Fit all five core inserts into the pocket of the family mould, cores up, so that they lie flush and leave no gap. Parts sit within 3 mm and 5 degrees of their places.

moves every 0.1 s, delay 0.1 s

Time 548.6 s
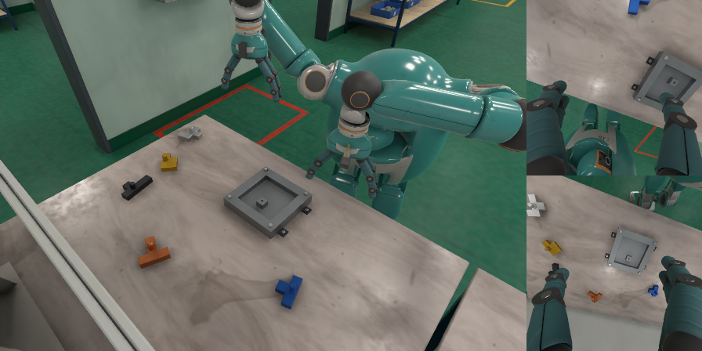C542 R494604446500600500593500463126t500425646i512574647m488574647e489568517 L546633387499600500407500537126t500575645i512426647m488426647e619585375

hold
B499498503
B496494511
B491487523
B486481534
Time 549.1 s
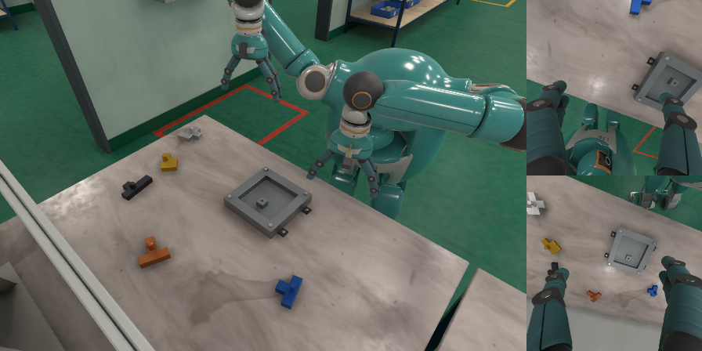C542 R494604444500600501594500466126t500425646i512574647m488574647e486568515 L548633387499600500406499534126t500575645i512426647m488426647e621585378

B483475543
B480470551
B479467558
B477465562
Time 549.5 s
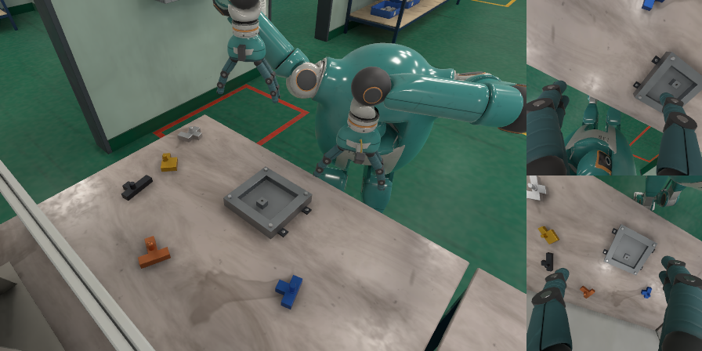C542 R492604441500600501598500480126t500425646i512574647m488574647e474568509 L554633392499600500402499519126t500575645i512426647m488426647e627585393

B477464563
B477463563
B478465561
B479468556
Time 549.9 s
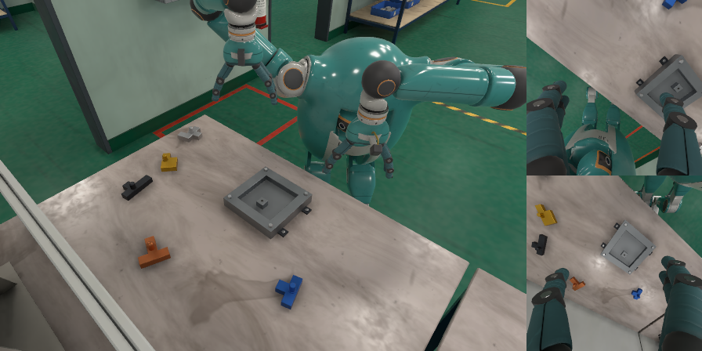C542 R490604436500600500600500497126t500425646i512574647m488574647e463568502 L559632399499600499400499503126t500575645i512426647m488426647e631585409

B481472550
B484476542
B488482532
B492488521
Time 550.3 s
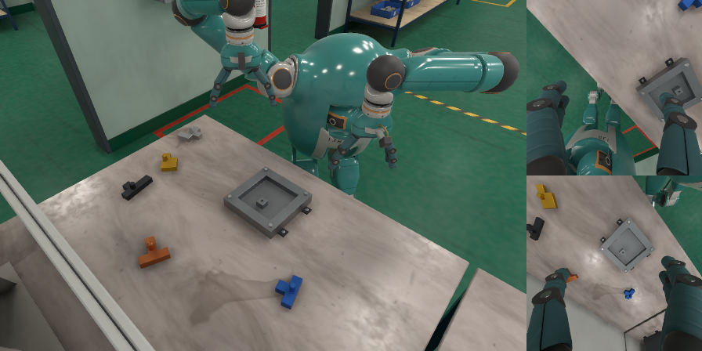C542 R489604431500600500599500512126t500425646i512574647m488574647e451568491 L563632405500600499401499488126t500575645i512426647m488426647e633585428

B496495510
hold
hold
hold
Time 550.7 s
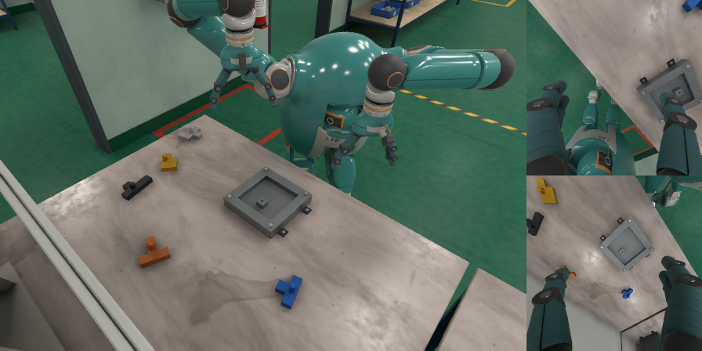C542 R490604431500600500599500514126t500425646i512574647m488574647e450568489 L564633405500600499401499486126t500575645i512426647m488426647e633585430

hold
R495505500t500502500i500498500m500498500
R491511500t500511500i500489500m500489500
R481519500500500498500t500512500i500488500m500488500
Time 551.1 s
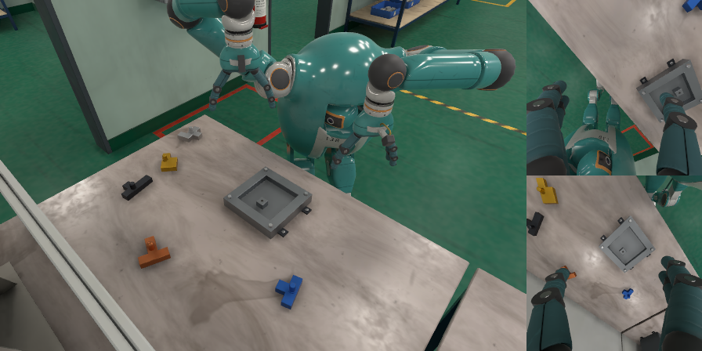C542 R488607431500600500599500514123t500429646i512569647m488569647e448570490 L564633405500600499401499486126t500575645i512426647m488426647e633585430

R469525500t500510499i500489499m500489499
R459530500501500498500t500507499i500490499m500490499
R452532500501500498500t500506500i500489500m500489500
R449532501501500497500t500506500i500488500m500488500
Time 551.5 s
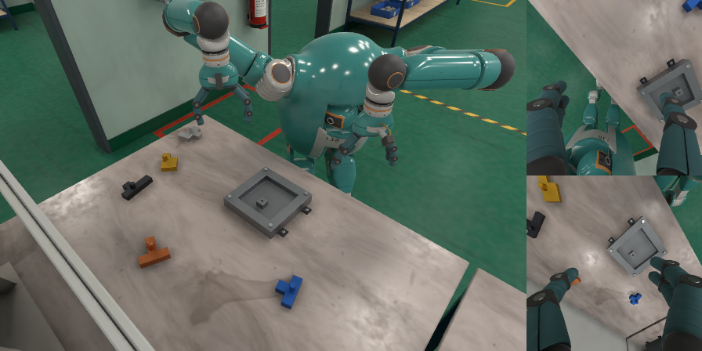C542 R472619430504600501599496514096t500441645i512555646m488555646e444576498 L564633405500600499401499486126t500575645i512426647m488426647e633585430

R447531501500500497500t500506500i500488500m500488500
R447530500500500498500t500508500i500488500m500488500
R447530500501500498500t500508500i500488500m500488500
R448529501501500497500t500509500i500488500m500488500
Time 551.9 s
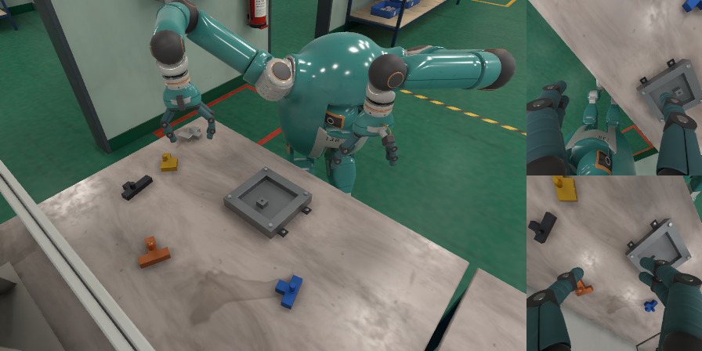C542 R450632430510600502598490515073t500450646i512540647m488540647e444578504 L564633405500600499401499486126t500575645i512426647m488426647e633585430

R448529501500500498500t500509500i500488500m500488500
R448530500500499498500t500509500i500488500m500488500e493510492
R448530500501499498500t500510500i500495500m500495500e491512486
R449530500501500498500t500512500i500495500m500495500e491512483
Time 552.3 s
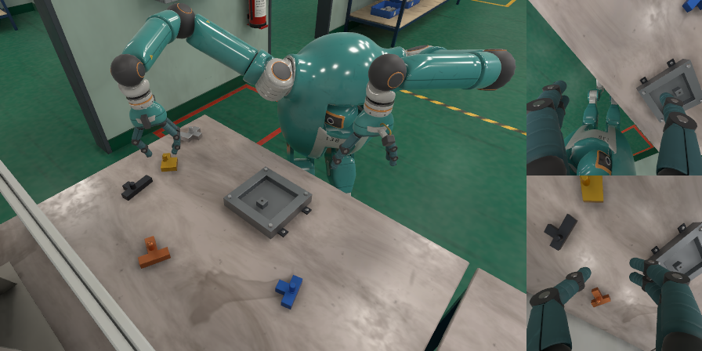C542 R428644431515599502598485515049t500461646i512527647m488527647e441582501 L564633405500600499401499486126t500575645i512426647m488426647e633585430

R450531500500500498500t500512500
R451533500500500498500t500501500i500499500m500499500
R453535500500499498500t500507498i500493498m500493498
R462533500501499498500t500504500i500499500m500499500
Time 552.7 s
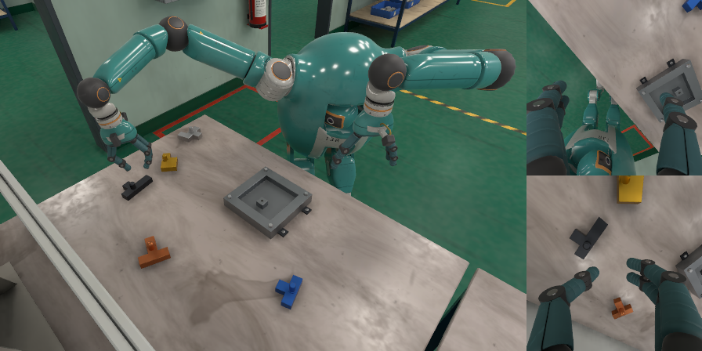C542 R409657431519598503597481515039t500469646i512525647m488525647e438586493 L564633405500600499401499486126t500575645i512426647m488426647e633585430

R471529500t500506499i500496499m500496499
R483522500t500513497i500491498m500491498
R492515500t500502500i500499500m500499500
R498507500t500498501i500504501m500504501
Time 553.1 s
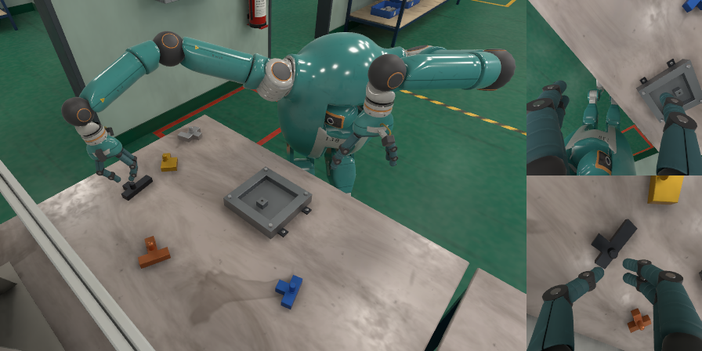C542 R398669431521598504597479516020t500480644i512518645m488518645e435593482 L564633405500600499401499486126t500575645i512426647m488426647e633585430

hold
R500500500i500504501m500504501
hold
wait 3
R501505503t500503500i500496500m500496500
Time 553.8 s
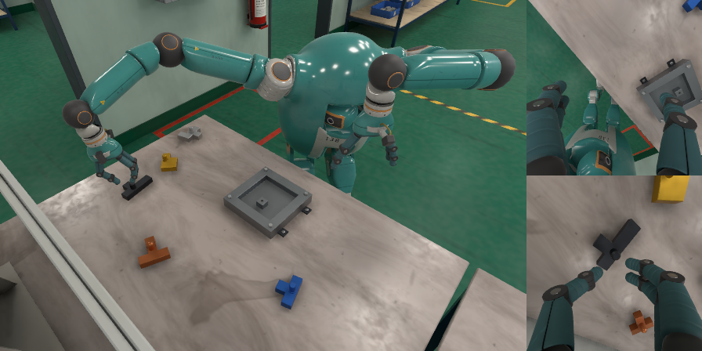C542 R398669431520598504597480516031t500475645i512524646m488524646e435593482 L564633405500600499401500486126t500575645i512426647m488426647e633585430

R502511507t500504500i500495500m500495500
R502516508t500504500i500495500m500495500
R502517507t500504500i500495500m500495500
R501515505500501499500t500504500i500495500m500495500
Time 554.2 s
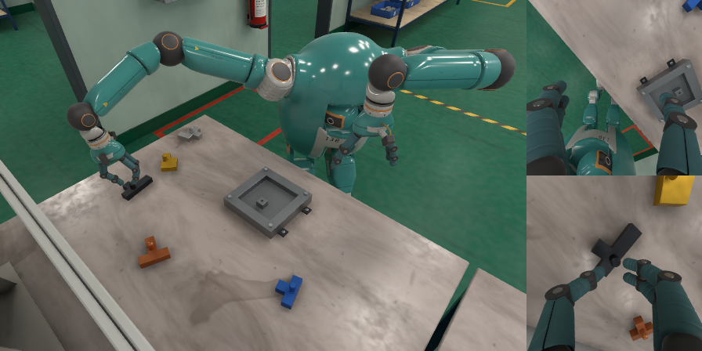C542 R399674433520598503597479516023t500479645i512519647m488519647e435592483 L564633405500600499401499486126t500575645i512426647m488426647e633585430

R501510502t500504500i500495500m500495500
R500505500500500500500t500504500i500495500m500495500
Rt500504500i500495500m500495500
Rt500504500i500499500m500499500
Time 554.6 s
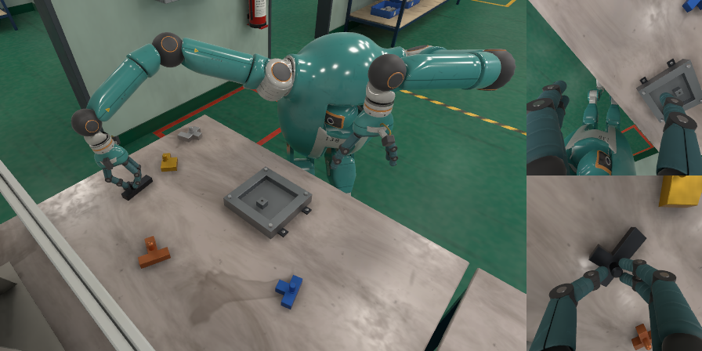C542 R399678434521598503597479515014t500483645i512514647m488514647e435593482 L564633405500600499401500486126t500575645i512426647m488426647e633585430

Rt500504501i500501500m500501500
Rt500499500i500499499m500499499
Rt500505497i500492497m500492497
Rt500512494i500486495m500486495
Rt500518492i500484494m500484494
